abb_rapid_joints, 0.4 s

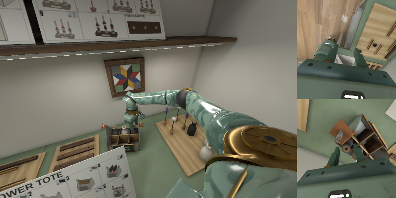R joints 75 44 -86 78 -130 93 -15, 524 -305 932, -1 -1 -100, -37 93 -1, 42. L joints 76 72 -71 89 -132 113 -128, 451 477 1059, 0 0 -100, 96 -29 0, 50. Torso joints 407. Base. Head -42 34. Camera 110 -59 1463, 62 -55 -56, -67 -74 0
T_ROB_R: MoveAbsJ [74.7,44.1,-86.1,77.7,-129.9,93.5,-14.9], vmax, fine, tool0;
T_ROB_R: g_MoveTo 42.1;
T_ROB_L: MoveAbsJ [76.3,72.0,-70.6,89.2,-132.3,112.8,-127.6], vmax, fine, tool0;
T_ROB_L: g_MoveTo 49.7;
Set_torso [406.8];
Set_base [0.0,0.0,0.0];
Set_head [-41.9,34.0];

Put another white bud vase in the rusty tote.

T_ROB_R: MoveAbsJ [83.3,52.7,-86.9,90.3,-128.4,102.6,-19.2], vmax, fine, tool0;
T_ROB_L: MoveAbsJ [76.3,72.0,-70.5,89.3,-132.3,112.8,-127.6], vmax, fine, tool0;
Set_base [0.0,-0.1,0.0];
Set_head [-41.8,34.0];
